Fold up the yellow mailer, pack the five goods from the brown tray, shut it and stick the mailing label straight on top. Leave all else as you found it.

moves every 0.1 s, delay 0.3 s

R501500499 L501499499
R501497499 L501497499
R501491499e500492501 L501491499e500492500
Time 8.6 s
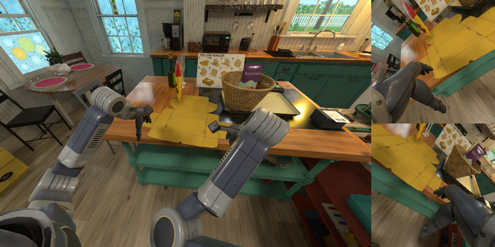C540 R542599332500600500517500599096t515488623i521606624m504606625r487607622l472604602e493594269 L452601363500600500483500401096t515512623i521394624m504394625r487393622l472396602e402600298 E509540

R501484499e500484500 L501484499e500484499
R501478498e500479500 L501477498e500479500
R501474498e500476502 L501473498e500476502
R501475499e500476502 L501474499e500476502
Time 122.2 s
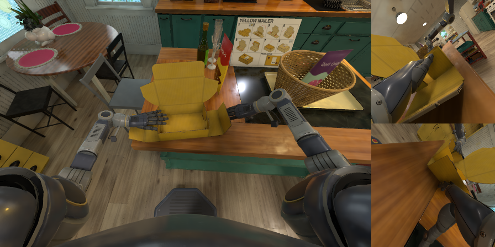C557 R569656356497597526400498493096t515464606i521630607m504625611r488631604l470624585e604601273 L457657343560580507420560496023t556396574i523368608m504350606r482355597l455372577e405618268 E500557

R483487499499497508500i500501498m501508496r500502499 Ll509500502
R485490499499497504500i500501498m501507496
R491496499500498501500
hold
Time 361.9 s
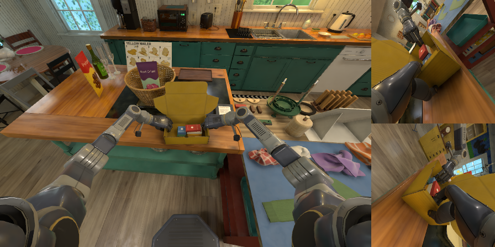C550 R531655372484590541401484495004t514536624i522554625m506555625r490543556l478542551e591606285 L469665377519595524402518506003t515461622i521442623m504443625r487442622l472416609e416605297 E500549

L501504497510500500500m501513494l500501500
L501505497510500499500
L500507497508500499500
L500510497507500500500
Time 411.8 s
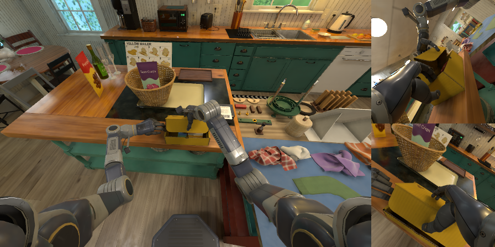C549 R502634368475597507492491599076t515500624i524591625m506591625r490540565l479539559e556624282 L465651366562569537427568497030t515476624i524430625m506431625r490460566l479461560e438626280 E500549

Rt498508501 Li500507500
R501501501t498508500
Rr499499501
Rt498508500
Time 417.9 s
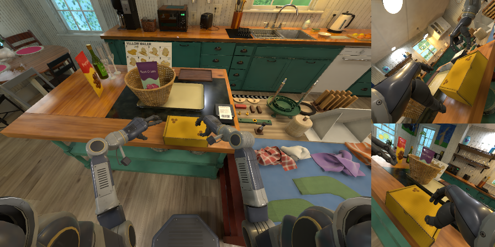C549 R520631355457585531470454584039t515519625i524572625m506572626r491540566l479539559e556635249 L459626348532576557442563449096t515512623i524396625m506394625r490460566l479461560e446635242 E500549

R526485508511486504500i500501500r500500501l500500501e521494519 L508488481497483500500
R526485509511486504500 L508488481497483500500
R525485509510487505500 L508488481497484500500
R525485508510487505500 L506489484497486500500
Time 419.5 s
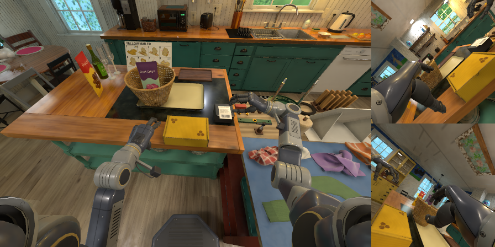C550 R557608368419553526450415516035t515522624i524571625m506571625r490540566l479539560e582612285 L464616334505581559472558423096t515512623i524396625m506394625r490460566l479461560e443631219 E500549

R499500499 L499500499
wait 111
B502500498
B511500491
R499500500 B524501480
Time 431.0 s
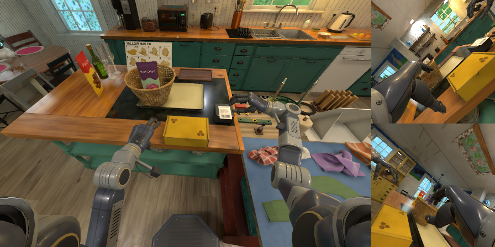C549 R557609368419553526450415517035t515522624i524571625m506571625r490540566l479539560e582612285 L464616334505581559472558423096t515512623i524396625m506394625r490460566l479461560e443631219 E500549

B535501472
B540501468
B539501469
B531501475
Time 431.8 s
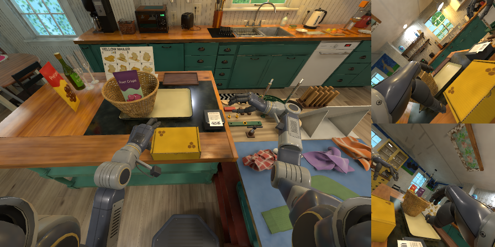C550 R557609368419553526450415517035t515522624i524571625m506571625r490540566l479539560e583612282 L464617333505581558472557423096t515512623i524396625m506394625r490460566l479461560e443631216 E500549

hold
hold
hold
hold
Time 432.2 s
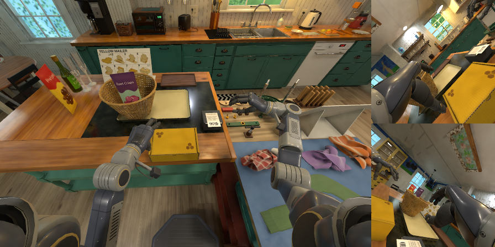C549 R557608369419553527450415516035t515522624i524571625m506571625r490540566l479539560e582612287 L464616334505580559472558424096t515512623i524396625m506394625r490460566l479461560e443631220 E500549

hold
hold
hold
hold
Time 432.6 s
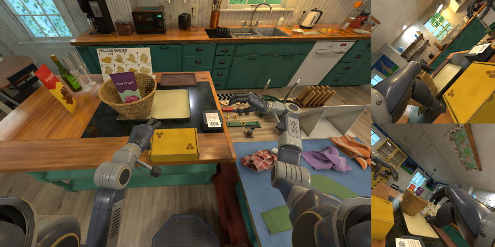C550 R556609368419553526450415517035t515522624i524571625m506571625r490540566l479539560e582612285 L464616334505581559472558423096t515512623i524396625m506394625r490460566l479461560e443631218 E500549

R499500500
R499503499e500503501 L499503499e500504501
R499509498e500510501 L499510498e500511501
R499517498e500517501 L499517498e500518501
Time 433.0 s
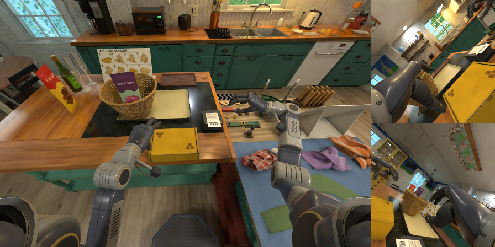C549 R557609369419553526450415517035t515522624i524571625m506571625r490540566l479539560e582612285 L464616334505581559472558423096t515512623i524396625m506394625r490460566l479461560e443631219 E500549

R499523499e500520501 L500523499e500520499
R499525500e500520501 L500526500e500519497
R499521499e500519501 L499523499e500519499
R499519498e500519501 L499519499e500520501
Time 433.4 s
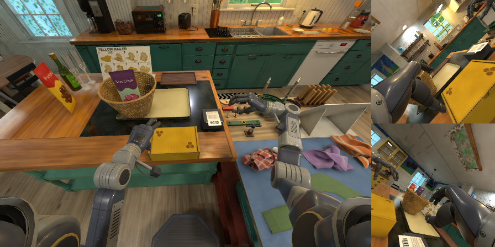C549 R557609369419553526450415517035t515522624i524571625m506571625r490540566l479539560e582614285 L464617334505580559472558424096t515512623i524396625m506394625r490460566l479461560e443632218 E500549

R500518498e500519501 L499517498e500520502
R500518499e500519501 L499518499e500520502
R499517499e500518501 L500518499e500520502
R499516499e500518501 L500517499e500520503
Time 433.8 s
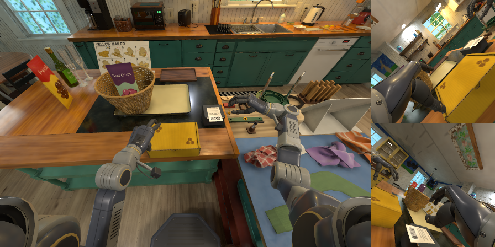C549 R556611368419553526450415517035t515522624i524571625m506571625r490540566l479539560e582614285 L464618334505581559472558423096t515512623i524396625m506394625r490460566l479461560e443632218 E500549

R499512499e501518501 L499512499e500522506
L499505499e500513506
hold
hold
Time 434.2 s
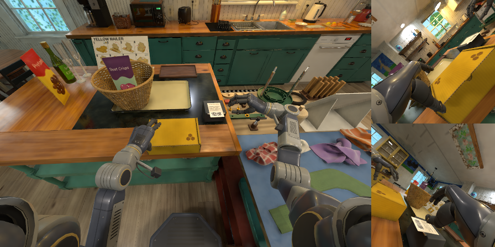C549 R556610369419553526450415517035t515522624i524571625m506571625r490540566l479539560e582612285 L464618334505581559472558423096t515512623i524396625m506394625r490460566l479461560e443631218 E500549

hold
hold
hold
hold
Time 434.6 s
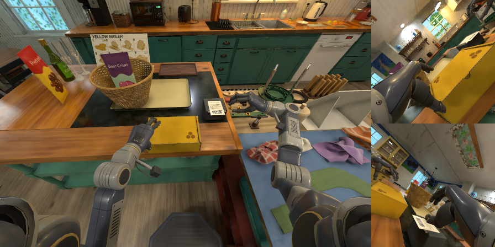C549 R556608369419553526450415517035t515522624i524571625m506571625r490540566l479539560e582612285 L464616334505581559472558424096t515512623i524396625m506394625r490460566l479461560e443631219 E500549

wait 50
R501514500
R502528501
R500530502
R497525503500499500500
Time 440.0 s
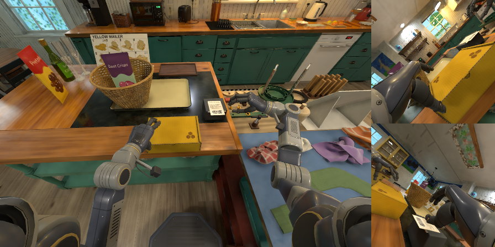C549 R557609369419553527450415517035t515522624i524571625m506571625r490540566l479539560e582612285 L464616334505581559472558423096t515512623i524396625m506394625r490460566l479461560e443631219 E500549

R493520505
R490515507
R488509508
R487504507
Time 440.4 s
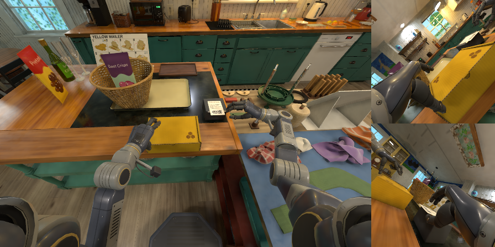C549 R556623371419553526450415516035t515522624i524571625m506571625r490540566l479539560e581610288 L464616334505581559472558423096t515512623i524396625m506394625r490460566l479461560e443631219 E500549

R487500506
R488499504
R492499502
hold
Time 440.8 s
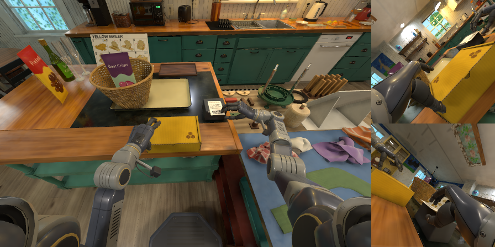C550 R551626374419553526450415516035t515522624i524571625m506571625r490540566l479539560e579609291 L464616334505581559472558423096t515512623i524396625m506394625r490460566l479461560e443631219 E500549

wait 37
Rt500506500i500495500m500495500
hold
Ri500495500m500495500
Rt500505500i500495500m500495500
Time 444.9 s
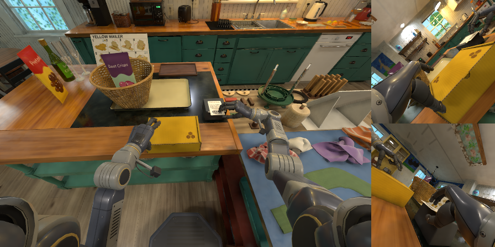C549 R549626375419553526450415516034t515522624i524571625m506571625r490540566l479539560e578609292 L464616334505581559472558423096t515512623i524396625m506394625r490460566l479461560e443631219 E500549

Rt500504500i500495500m500495500
Rt500504500i500495500m500494500
Rt500504500i500495500m500494500
Rt500505500i500495500m500494500
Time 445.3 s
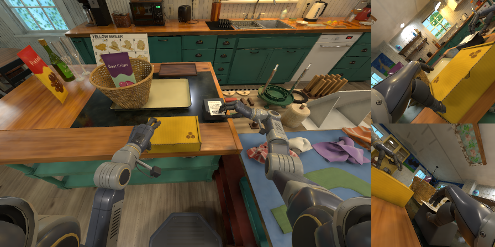C549 R549626375419553526450415516021t515529624i524565625m506564626r490540566l479539560e578609292 L464616334505581559472558423096t515512623i524396625m506394625r490460566l479461560e443631219 E500549

Rt500505500i500495500m500494500
Rt500505500i500495500m500494500
Rt500505500i500495500m500499499
Rt500505500i500494500m500500499
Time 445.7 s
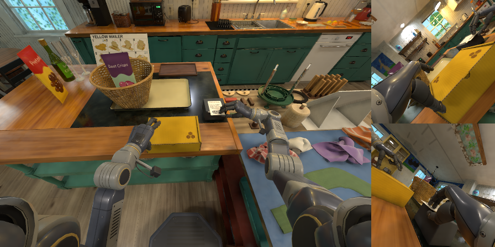C549 R549626375419553526450415516011t515533625i524559625m506558626r490540566l479539560e578609292 L464616334505581559472558423096t515512623i524396625m506394625r490460566l479461560e443631219 E500549

Rt500503499i500498499m500496498
Rt500506497i499496498m500492497r500500498l500500498
Rt501510495i498494496m499489496r500500497l501500497
Rt501511496i498493497
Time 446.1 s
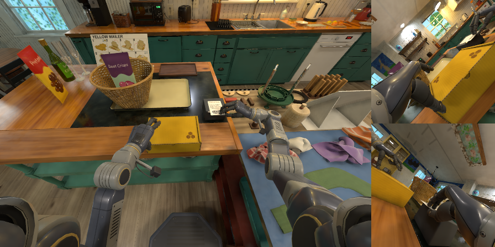C549 R549626375419553526450415516002t515538625i524555626m506557626r490540566l479539560e578609292 L464616334505581559472558423096t515512623i524396625m506394625r490460566l479461560e443631219 E500549

Rm499491496r500500497l501501497
Rr500500497
R500500498l500500498
R501497495r500500497l500500498
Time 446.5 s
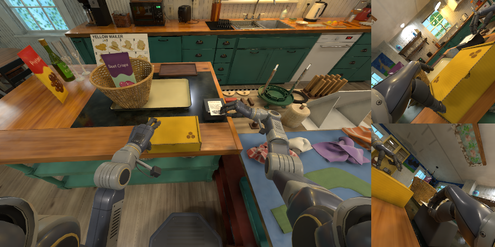C549 R549625375419553526450415516000t515541623i524553625m506555626r490540564l479539557e578609292 L464616334505581559472558423096t515512623i524396625m506394625r490460566l479461560e443631219 E500549

R501492490l500500498
R501487486i499496498r500500497l500501498
R502483483t506511496i499496499m500491496l500501498
R501478483m500493497r499501498l500501498
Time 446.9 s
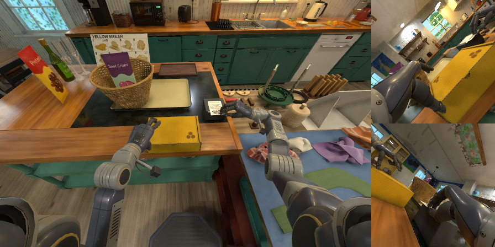C550 R549625375419553526450415516000t514541623i523552625m506554626r491540561l479540555e578610291 L464616334505581559472558423096t515512623i524396625m506394625r490460566l479461560e443631219 E500549

R498476482e502511484
R491478481
R482482480499500501500i499494497r500501499l500501499
R470488479498500501500
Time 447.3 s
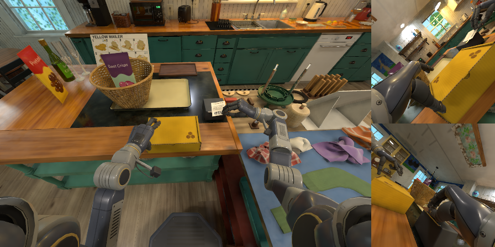C549 R549618369419553526449415516000t514541623i523552625m507552625r490540558l479541552e577616284 L464616334505580559472558424096t515512623i524396625m506394625r490460566l479461560e443631219 E500549

R460493478498500502500
R455496478497500502500t504512496r500502499
R455496478497500502500
R456496478498500502500
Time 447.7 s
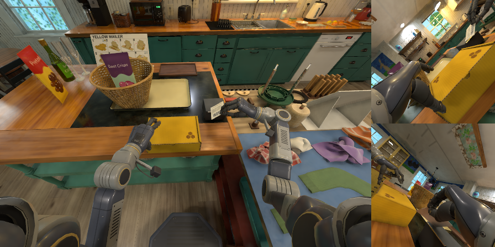C549 R541610360419553525450415518000t515541624i524552625m507552625r490541557l478542551e574623276 L464616334505581559472558423096t515512623i524396625m506394625r490460566l479461560e443631219 E500549

R456496478498500502500
R456496477497500501500
R456496477497500502500
R457497479497500502500
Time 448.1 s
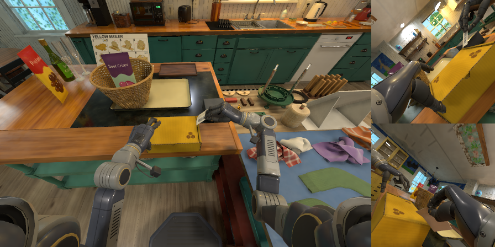C549 R521609351418552523452415522000t515541624i524552624m507552625r490543556l478542551e565630266 L464616334505581559472558423096t515512623i524396625m506394625r490460566l479461560e443631219 E500549

R462500481498500501500
R476510487499500501500
R489517493
R497512497
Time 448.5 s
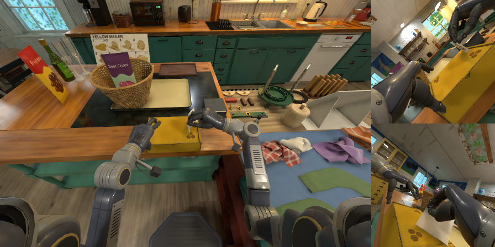C549 R499607341417551521454415526000t515541624i524552624m507552625r490543556l478542551e557634256 L464616334505581559472558423096t515512623i524396625m506394625r490460566l479461560e443631219 E500549

hold
hold
R500499499
hold
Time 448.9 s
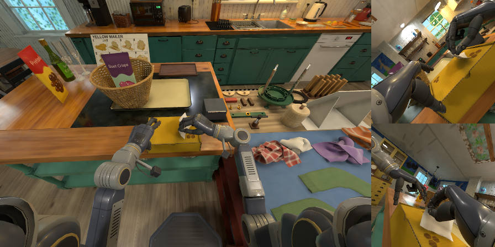C549 R495612339416551520455415527000t516541624i524552624m507552625r490543556l478542551e556634253 L464616334505581559472558423096t515512623i524396625m506394625r490460566l479461560e443631219 E500549

hold
hold
R501499500
hold
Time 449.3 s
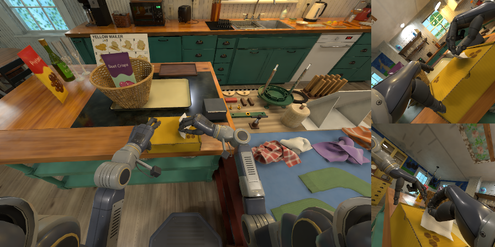C549 R495612339416551520455415527000t516541624i524552624m507552625r490543556l478542551e556634253 L464616334505581559472558423096t515512623i524396625m506394625r490460566l479461560e443631219 E500549

R500499499
hold
hold
hold
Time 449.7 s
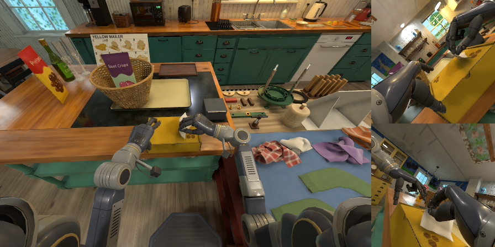C549 R495612339416551520455415527000t516541624i524552624m507552625r490543556l478542551e556634253 L464616334505581559472558423096t515512623i524396625m506394625r490460566l479461560e443631219 E500549

hold
hold
hold
hold
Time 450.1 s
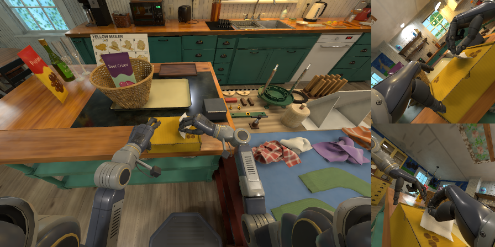C549 R495612339416551520455415527000t516541624i524552624m507552625r490543556l478542551e556634253 L464616334505581559472558423096t515512623i524396625m506394625r490460566l479461560e443631219 E500549

Rt504513495i498495499m499495498
hold
hold
Rt503514495i499494497m499494497
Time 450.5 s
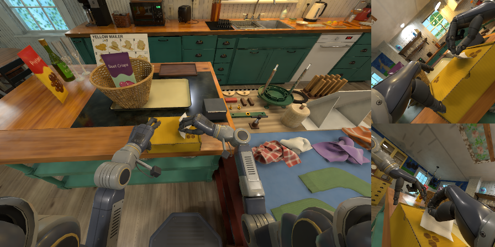C549 R495612339416551520455415527000t516541624i524552624m507552625r490543556l478542551e556634253 L464616334505581559472558423096t515512623i524396625m506394625r490460566l479461560e443631219 E500549

hold
hold
hold
hold
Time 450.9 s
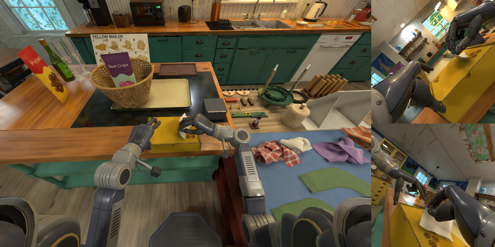C549 R495612339416551520455415527000t516541624i523552625m506552625r490543556l478542551e556634253 L464616334505581559472558423096t515512623i524396625m506394625r490460566l479461560e443631219 E500549

hold
hold
hold
hold
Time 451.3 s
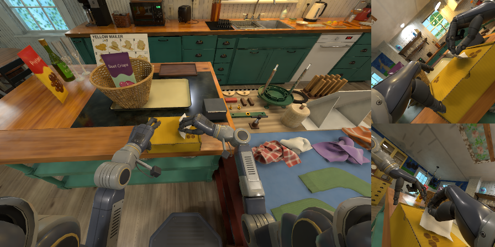C549 R495612339416551520455415527000t516541624i524552625m506552625r490543556l478542551e556634253 L464616334505581559472558423096t515512623i524396625m506394625r490460566l479461560e443631219 E500549

hold
hold
hold
hold
hold
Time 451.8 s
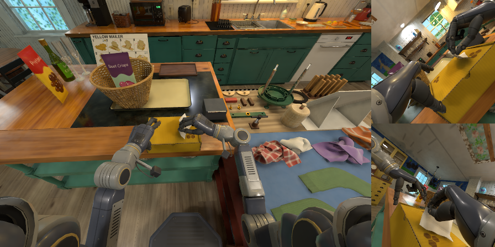C549 R495612339416551520455415527000t516541624i524552625m506552625r490543556l478542551e556634253 L464616334505581559472558423096t515512623i524396625m506394625r490460566l479461560e443631219 E500549

hold
hold
hold
hold
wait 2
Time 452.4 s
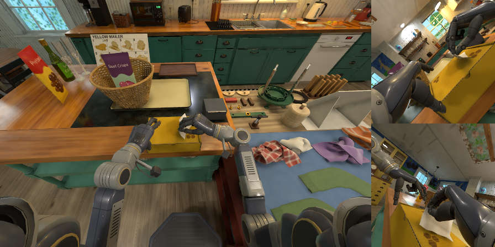C549 R495612339416551520455415527000t516541624i524552625m506552625r490543556l478542551e556634253 L464616334505581559472558423096t515512623i524396625m506394625r490460566l479461560e443631219 E500549

Rt502513495i498493498m500494498
hold
hold
hold
hold
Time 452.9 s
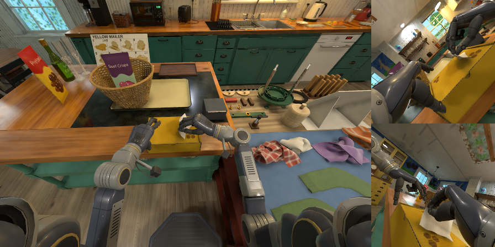C549 R495612339416551520455415527000t516541624i523552625m507552626r490543556l478542551e556634253 L464616334505581559472558423096t515512623i524396625m506394625r490460566l479461560e443631219 E500549

hold
hold
hold
hold
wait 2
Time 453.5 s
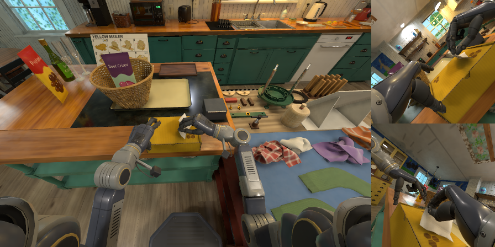C549 R495612339416551520455415527000t516541624i523552625m507552626r490543556l478542551e556634253 L464616334505581559472558423096t515512623i524396625m506394625r490460566l479461560e443631219 E500549

hold
hold
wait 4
Rt501513495m499494497
hold
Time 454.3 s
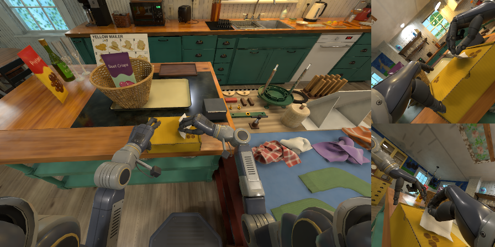C549 R495612339416551520455415527000t516541624i523552625m507552626r490543556l478542551e556634253 L464616334505581559472558423096t515512623i524396625m506394625r490460566l479461560e443631219 E500549

hold
hold
hold
hold
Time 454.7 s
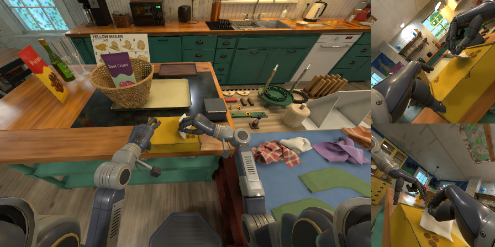C549 R495612339416551520455415527000t516541624i523552625m507552626r490543556l478542551e556634253 L464616334505581559472558423096t515512623i524396625m506394625r490460566l479461560e443631219 E500549

hold
hold
hold
hold
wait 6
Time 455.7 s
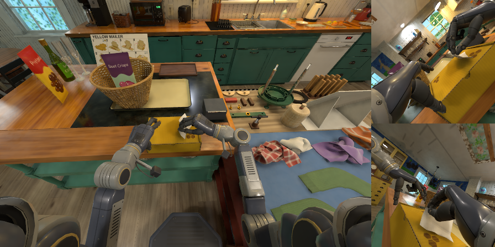C549 R495612339416551520455415527000t516541624i523552625m507552626r490543556l478542551e556634253 L464616334505581559472558423096t515512623i524396625m506394625r490460566l479461560e443631219 E500549

hold
hold
hold
hold
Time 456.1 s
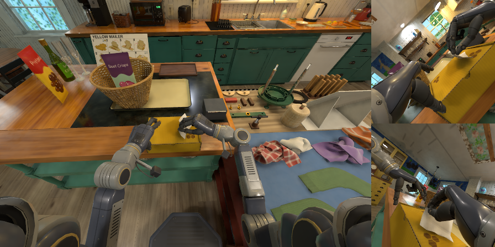C549 R495612339416551520455415527000t516541624i523552625m507552626r490543556l478542551e556634253 L464616334505581559472558423096t515512623i524396625m506394625r490460566l479461560e443631219 E500549

hold
Rt500512495
hold
hold
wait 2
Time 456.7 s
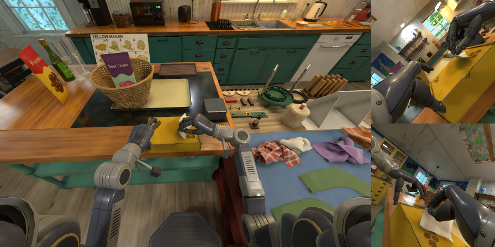C549 R495612339416551520455415527000t516541624i523552625m507552626r490543556l478542551e556634253 L464616334505581559472558423096t515512623i524396625m506394625r490460566l479461560e443631219 E500549

hold
hold
hold
hold
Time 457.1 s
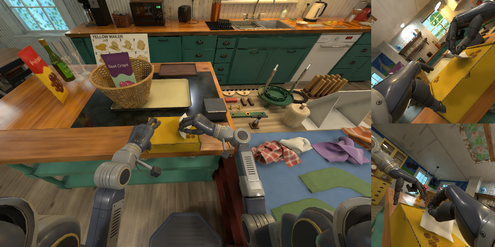C549 R495612339416551520455415527000t515541624i523552625m507552626r490543556l478542551e556634253 L464616334505581559472558423096t515512623i524396625m506394625r490460566l479461560e443631219 E500549

hold
hold
hold
hold
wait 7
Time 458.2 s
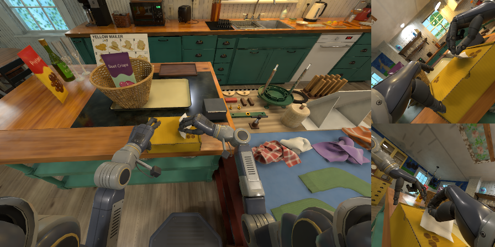C549 R495612339416551520455415527000t515541624i523552625m507552626r490543556l478542551e556634253 L464616334505581559472558423096t515512623i524396625m506394625r490460566l479461560e443631219 E500549

hold
hold
hold
hold
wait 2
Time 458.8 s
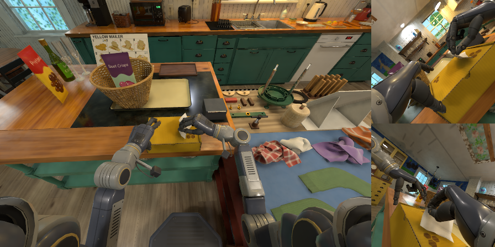C549 R495612339416551520455415527000t515541624i523552625m507552626r490543556l478542551e556634253 L464616334505581559472558423096t515512623i524396625m506394625r490460566l479461560e443631219 E500549

hold
hold
hold
hold
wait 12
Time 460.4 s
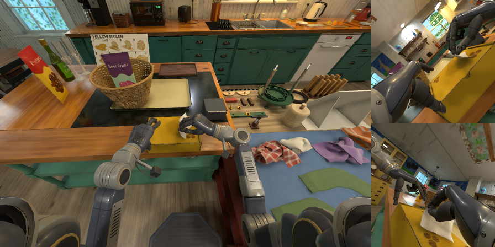C549 R495612339416551520455415527000t515541624i523552625m507552626r490543556l478542551e556634253 L464616334505581559472558423096t515512623i524396625m506394625r490460566l479461560e443631219 E500549

hold
hold
hold
hold
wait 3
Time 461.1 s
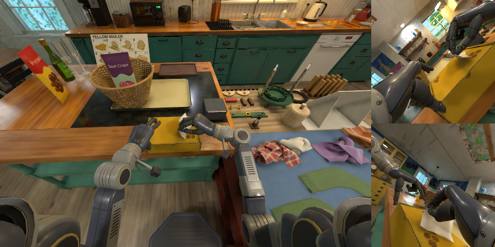C549 R495612339416551520455415527000t515541624i523552625m507552626r490543556l478542551e556634253 L464616334505581559472558423096t515512623i524396625m506394625r490460566l479461560e443631219 E500549

hold
Rt501512496m499493497
hold
hold
hold
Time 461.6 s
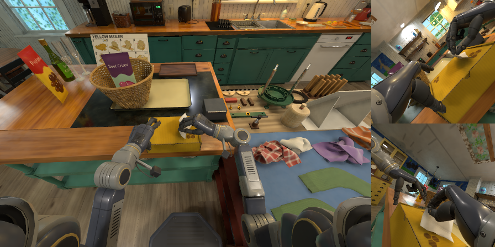C549 R495612339416551520455415527000t515541624i523552625m507551626r490543556l478542551e556634253 L464616334505581559472558423096t515512623i524396625m506394625r490460566l479461560e443631219 E500549

hold
hold
hold
hold
